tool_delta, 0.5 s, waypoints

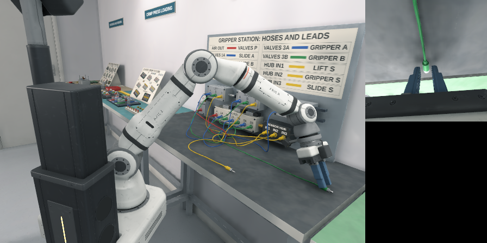R 454 383 612, 27 87 -41, 83 1 55, 21. Base. Camera 408, 1 30 95, 100 -2 0

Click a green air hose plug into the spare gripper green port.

R505500510499499500479
